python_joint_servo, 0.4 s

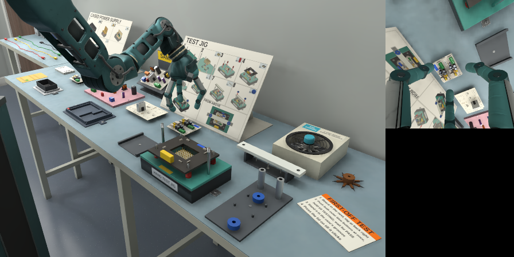R joints -63 29 81 -39 -97 -114, 355 385 120, -1 0 -100, -97 23 1, 73, tips 0 -45 153, 39 22 152, -39 22 152. Torso joints 743. Base. Camera 427 -644 567, -4 88 -46, 100 4 -1
arm.servo_j([-1.091, 0.502, 1.417, -0.673, -1.694, -1.983])
arm.gripper.move(0.073)
arm.move_thumb(0.000, -0.045, 0.153)
arm.move_index(0.039, 0.022, 0.152)
arm.move_middle(-0.039, 0.022, 0.152)
torso.move(0.743)
base.move(0.000, 0.000, 0.000)

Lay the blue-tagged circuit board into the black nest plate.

arm.servo_j([-1.134, 0.666, 0.905, -0.685, -1.436, -1.737])
arm.move_index(0.039, 0.023, 0.152)
arm.move_middle(-0.039, 0.023, 0.152)
